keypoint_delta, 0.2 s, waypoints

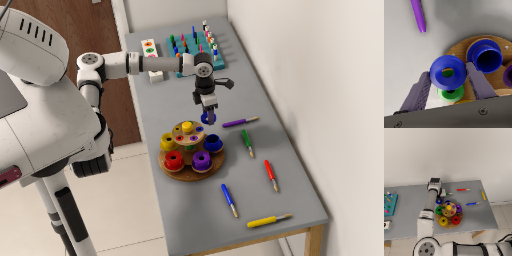R -58 1222 1411, 0 100 0, 28 0 -96, 56. Base. Camera 1334, -6 67 74, 100 10 0

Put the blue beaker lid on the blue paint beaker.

R524504456509500490497499506 B500500500
